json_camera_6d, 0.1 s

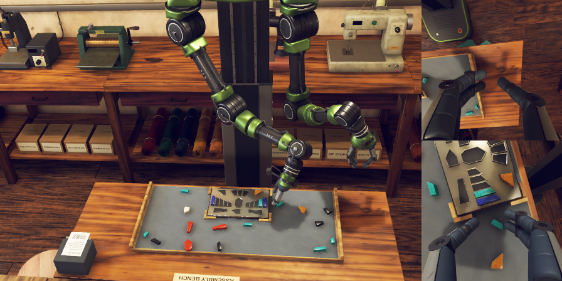R 263 225 2011, -24 64 73, 32 -66 68, 43, tips 0 -31 145, 12 29 147, -12 30 147. L 583 90 1951, 7 79 61, 95 14 -29, 19, tips 0 19 146, 12 -17 147, -12 -18 147. Base. Camera 2356, -7 -79 -61
{"right": {"position": [0.263, 0.225, 2.011], "rotation": [-0.916, -0.399, 0.041, 0.317, -0.658, 0.683], "gripper": 0.043, "thumb": [0.000, -0.031, 0.145], "index": [0.012, 0.029, 0.147], "middle": [-0.012, 0.030, 0.147]}, "left": {"position": [0.583, 0.090, 1.951], "rotation": [0.316, -0.595, 0.739, 0.946, 0.142, -0.291], "gripper": 0.019, "thumb": [0.000, 0.019, 0.146], "index": [0.012, -0.017, 0.147], "middle": [-0.012, -0.018, 0.147]}, "base": [0.000, 0.000, 0.000]}

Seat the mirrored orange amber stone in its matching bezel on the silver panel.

{"right": {"position": [0.320, 0.233, 1.993], "rotation": [-0.841, -0.318, 0.437, 0.535, -0.600, 0.595], "gripper": 0.039, "thumb": [0.000, -0.028, 0.145], "index": [0.012, 0.027, 0.147], "middle": [-0.012, 0.026, 0.147]}, "left": {"position": [0.583, 0.090, 1.951], "rotation": [0.316, -0.595, 0.739, 0.946, 0.142, -0.291], "gripper": 0.019, "thumb": [0.000, 0.018, 0.146], "index": [0.012, -0.017, 0.147], "middle": [-0.012, -0.018, 0.147]}, "base": [0.000, 0.000, 0.000]}
